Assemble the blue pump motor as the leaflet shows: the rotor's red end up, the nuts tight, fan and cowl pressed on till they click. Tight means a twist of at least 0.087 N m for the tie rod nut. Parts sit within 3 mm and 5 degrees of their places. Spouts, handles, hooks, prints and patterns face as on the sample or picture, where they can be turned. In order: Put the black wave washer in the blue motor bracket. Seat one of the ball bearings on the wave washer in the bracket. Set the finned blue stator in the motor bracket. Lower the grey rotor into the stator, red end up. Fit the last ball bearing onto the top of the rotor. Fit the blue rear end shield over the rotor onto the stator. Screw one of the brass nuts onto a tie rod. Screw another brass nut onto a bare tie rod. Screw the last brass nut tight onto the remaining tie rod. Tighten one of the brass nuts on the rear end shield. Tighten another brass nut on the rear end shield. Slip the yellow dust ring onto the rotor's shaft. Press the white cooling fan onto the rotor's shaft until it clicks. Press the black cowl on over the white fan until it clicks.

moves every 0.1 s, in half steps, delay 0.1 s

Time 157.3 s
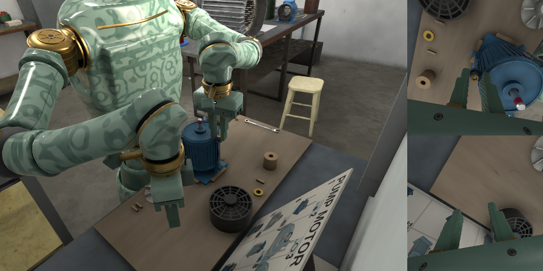C536 R479603328500600501482499598038e410568338 L503600385501600500413501549017e529565450

hold
L498498501500494500500
L498498501500464500500
L501498502500428500500
L501498502500404500500
L498498501500394500500
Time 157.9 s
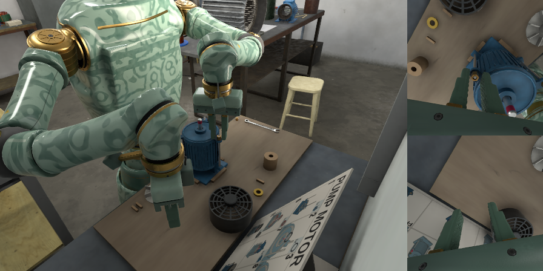C536 R479603328500600501482499598038e410568338 L503599385501600500401501515017e530562451

L498498501500390500500
L500498500500388500500e507468502
L500500500500388500500
L498500501500388500500
L500498503500388500500
